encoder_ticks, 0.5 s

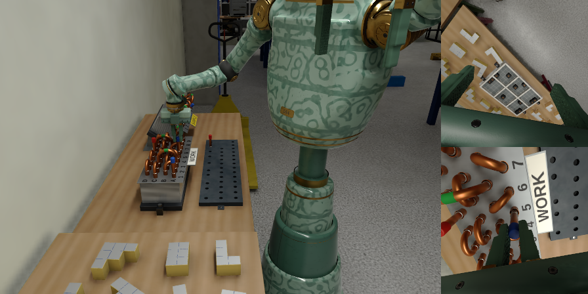R joints 5 43 -13 100 79 -112 -4, 352 -385 186, 1 0 -100, -84 54 0, 14. L joints -21 132 26 88 163 -109 51, 414 413 636, 0 0 -100, -1 100 0, 110. Torso joints 572. Base. Camera 848 739 727, -47 -77 -43, -85 53 -2
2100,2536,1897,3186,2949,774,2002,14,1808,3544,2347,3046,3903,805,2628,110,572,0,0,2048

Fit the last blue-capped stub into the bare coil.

2095,2513,1889,3137,2898,830,1949,0,1803,3550,2350,3042,3905,807,2629,110,571,0,0,2048
